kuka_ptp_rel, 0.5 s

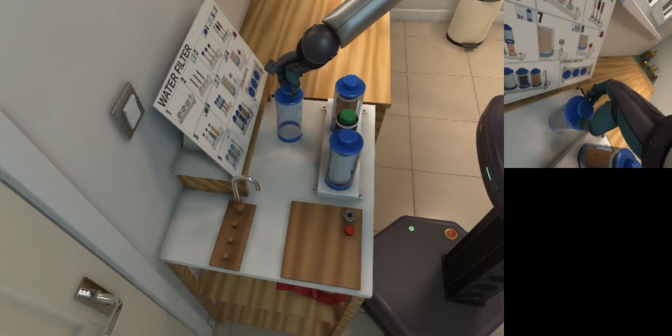R joints 46 51 50 98 87 -56 -74, 589 -164 200, 0 0 -100, 57 -82 0, 35, tips 15 23 124, 24 73 125, 6 72 125, -10 40 59, -21 40 54. Torso joints 799. Base. Camera 484 546 868, 19 -54 -82, -98 -20 -9

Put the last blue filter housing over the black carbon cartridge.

PTP_REL {A1 5.27, A2 -10.93, A3 8.26, A4 -2.91, A5 14.52, A6 -4.83, A7 -13.74}
GRIP(19.0)
SET_thumb({thumb_x 0.9, thumb_y 10.5, thumb_z -7.1})
SET_index({index_x -0.6, index_y -6.1, index_z -3.0})
SET_middle({middle_x -0.5, middle_y -5.2, middle_z -3.0})
SET_ring({ring_x -0.9, ring_y 0.6, ring_z -1.4})
SET_little({little_x -0.5, little_y 1.2, little_z -0.8})
